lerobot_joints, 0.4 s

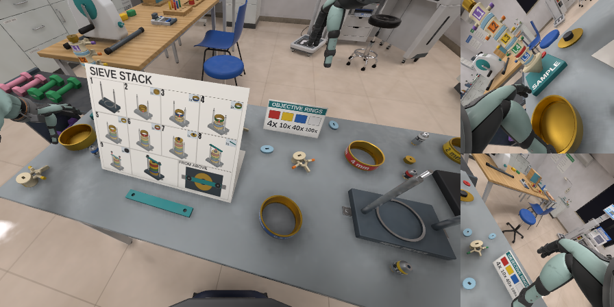R joints 123 69 -78 93 113 -95 82, 617 -185 317, 0 0 -100, 100 0 0, 81, tips 13 -10 103, 18 89 104, 3 90 105. L joints 52 57 4 60 79 -86 12, 650 534 63, 0 0 -100, -100 -1 0, 81, tips 13 28 92, 18 -107 92, 3 -108 93. Torso joints 136. Base. Head 0 36. Camera 223 1 474, 62 0 -79, 0 -100 0
{"right_j1.pos": 123.0, "right_j2.pos": 69.1, "right_j3.pos": -77.9, "right_j4.pos": 93.1, "right_j5.pos": 113.1, "right_j6.pos": -94.8, "right_j7.pos": 81.7, "right_grip.pos": 100, "right_thumb_x.pos": 12.7, "right_thumb_y.pos": -10.4, "right_thumb_z.pos": 103.3, "right_index_x.pos": 17.8, "right_index_y.pos": 89.0, "right_index_z.pos": 104.3, "right_middle_x.pos": 3.4, "right_middle_y.pos": 89.6, "right_middle_z.pos": 105.3, "left_j1.pos": 52.1, "left_j2.pos": 57.4, "left_j3.pos": 4.0, "left_j4.pos": 59.5, "left_j5.pos": 78.5, "left_j6.pos": -85.6, "left_j7.pos": 12.1, "left_grip.pos": 100, "left_thumb_x.pos": 12.9, "left_thumb_y.pos": 28.4, "left_thumb_z.pos": 92.3, "left_index_x.pos": 17.7, "left_index_y.pos": -106.6, "left_index_z.pos": 92.4, "left_middle_x.pos": 3.3, "left_middle_y.pos": -107.6, "left_middle_z.pos": 93.4, "t1.pos": 135.8, "forward.pos": 0.0, "left.pos": 0.0, "turn_left.pos": 0.0, "pan.pos": 0.0, "tilt.pos": 36.0}

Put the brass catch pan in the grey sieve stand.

{"right_j1.pos": 123.0, "right_j2.pos": 69.1, "right_j3.pos": -77.9, "right_j4.pos": 93.1, "right_j5.pos": 113.1, "right_j6.pos": -94.8, "right_j7.pos": 81.7, "right_grip.pos": 100, "right_thumb_x.pos": 12.6, "right_thumb_y.pos": -10.3, "right_thumb_z.pos": 103.3, "right_index_x.pos": 17.8, "right_index_y.pos": 89.0, "right_index_z.pos": 104.3, "right_middle_x.pos": 3.4, "right_middle_y.pos": 89.6, "right_middle_z.pos": 105.3, "left_j1.pos": 51.1, "left_j2.pos": 56.5, "left_j3.pos": 4.1, "left_j4.pos": 59.0, "left_j5.pos": 77.7, "left_j6.pos": -83.4, "left_j7.pos": 10.4, "left_grip.pos": 100, "left_thumb_x.pos": 12.8, "left_thumb_y.pos": 28.9, "left_thumb_z.pos": 92.1, "left_index_x.pos": 17.6, "left_index_y.pos": -106.8, "left_index_z.pos": 92.3, "left_middle_x.pos": 3.3, "left_middle_y.pos": -107.3, "left_middle_z.pos": 93.1, "t1.pos": 135.8, "forward.pos": 0.0, "left.pos": 0.3, "turn_left.pos": 0.0, "pan.pos": 0.0, "tilt.pos": 36.0}
